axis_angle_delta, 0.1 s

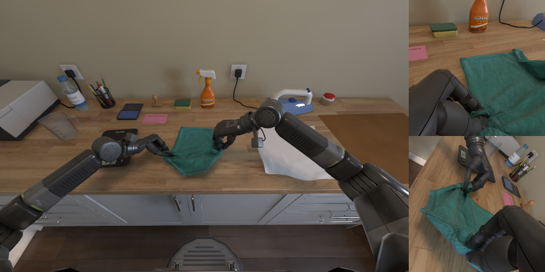R 435 -63 1014, 3 11 -99, 28 95 11, 0, tips 15 37 126, 23 50 126, 4 47 125, -13 47 122, -27 49 110. L 453 158 954, -9 -67 -74, -99 13 0, 1, tips 14 -35 125, 17 -52 126, 5 -50 126, -12 -47 122, -28 -49 109. Base. Head 0 48. Camera 71 1 1480, 67 0 -74, 0 -100 0

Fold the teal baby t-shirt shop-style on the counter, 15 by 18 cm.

right position: 0.1 -3.0 -0.6; rotation: 0.77 -0.14 -0.62 3.2; gripper: 0.1; thumb: 0.2 2.7 -1.1; index: -0.4 -1.5 -0.6; middle: 0.0 -0.5 -0.3; ring: 0.0 0.0 0.0; little: 0.0 0.0 0.0
left position: 0.0 0.0 0.0; gripper: 0.0; thumb: 0.3 -2.5 -1.0; index: 0.2 1.5 -0.6; middle: 0.0 0.8 -0.4; ring: 0.0 0.0 0.0; little: 0.0 0.0 0.0
base: 0.0 0.0 0.0
head: -0.2 -0.1
